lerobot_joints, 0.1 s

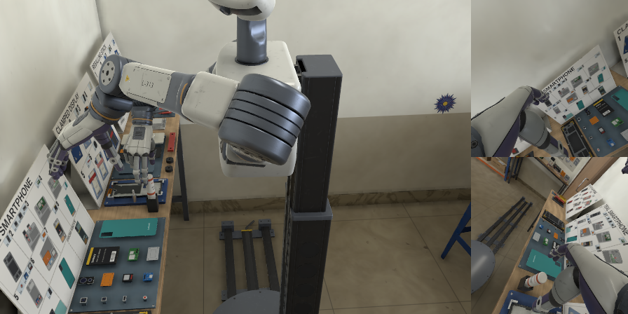R joints 33 45 -44 133 71 -77 -15, 355 -85 146, 0 0 -100, 14 99 0, 89, tips 15 -5 125, 24 98 125, 6 99 125, -10 40 66, -22 39 60. L joints 8 125 19 138 102 -59 59, 390 260 400, 0 0 -100, -100 0 0, 96, tips 15 12 123, 21 -106 124, 4 -106 125, -13 -107 122, -28 -104 102. Torso joints 752. Base. Camera 104 1003 902, -1 -84 -55, -100 2 -2
{"right_j1.pos": 33.0, "right_j2.pos": 45.4, "right_j3.pos": -44.2, "right_j4.pos": 132.9, "right_j5.pos": 71.0, "right_j6.pos": -76.7, "right_j7.pos": -15.4, "right_grip.pos": 92, "right_thumb_x.pos": 14.8, "right_thumb_y.pos": -5.3, "right_thumb_z.pos": 124.6, "right_index_x.pos": 23.9, "right_index_y.pos": 98.2, "right_index_z.pos": 125.4, "right_middle_x.pos": 6.1, "right_middle_y.pos": 98.7, "right_middle_z.pos": 125.3, "right_ring_x.pos": -9.8, "right_ring_y.pos": 40.3, "right_ring_z.pos": 66.1, "right_little_x.pos": -21.6, "right_little_y.pos": 38.9, "right_little_z.pos": 59.5, "left_j1.pos": 8.1, "left_j2.pos": 124.6, "left_j3.pos": 19.0, "left_j4.pos": 137.6, "left_j5.pos": 101.6, "left_j6.pos": -58.9, "left_j7.pos": 58.8, "left_grip.pos": 100, "left_thumb_x.pos": 15.1, "left_thumb_y.pos": 12.0, "left_thumb_z.pos": 123.1, "left_index_x.pos": 21.1, "left_index_y.pos": -105.7, "left_index_z.pos": 124.2, "left_middle_x.pos": 4.0, "left_middle_y.pos": -106.2, "left_middle_z.pos": 125.3, "left_ring_x.pos": -12.5, "left_ring_y.pos": -106.9, "left_ring_z.pos": 121.5, "left_little_x.pos": -28.1, "left_little_y.pos": -104.4, "left_little_z.pos": 102.2, "t1.pos": 752.3, "forward.pos": 0.0, "left.pos": 0.0, "turn_left.pos": 0.0}

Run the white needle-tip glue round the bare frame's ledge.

{"right_j1.pos": 32.6, "right_j2.pos": 45.5, "right_j3.pos": -44.4, "right_j4.pos": 132.6, "right_j5.pos": 70.6, "right_j6.pos": -76.3, "right_j7.pos": -15.8, "right_grip.pos": 89, "right_thumb_x.pos": 14.7, "right_thumb_y.pos": 0.3, "right_thumb_z.pos": 124.6, "right_index_x.pos": 23.8, "right_index_y.pos": 92.2, "right_index_z.pos": 125.4, "right_middle_x.pos": 6.1, "right_middle_y.pos": 92.6, "right_middle_z.pos": 125.3, "right_ring_x.pos": -9.9, "right_ring_y.pos": 40.3, "right_ring_z.pos": 65.6, "right_little_x.pos": -21.3, "right_little_y.pos": 38.9, "right_little_z.pos": 59.6, "left_j1.pos": 8.2, "left_j2.pos": 124.6, "left_j3.pos": 19.0, "left_j4.pos": 137.6, "left_j5.pos": 101.6, "left_j6.pos": -58.9, "left_j7.pos": 58.8, "left_grip.pos": 100, "left_thumb_x.pos": 15.0, "left_thumb_y.pos": 12.0, "left_thumb_z.pos": 123.1, "left_index_x.pos": 21.1, "left_index_y.pos": -105.7, "left_index_z.pos": 124.2, "left_middle_x.pos": 4.0, "left_middle_y.pos": -106.2, "left_middle_z.pos": 125.3, "left_ring_x.pos": -12.6, "left_ring_y.pos": -106.9, "left_ring_z.pos": 121.5, "left_little_x.pos": -28.2, "left_little_y.pos": -104.4, "left_little_z.pos": 102.2, "t1.pos": 752.3, "forward.pos": 0.0, "left.pos": 0.0, "turn_left.pos": 0.0}
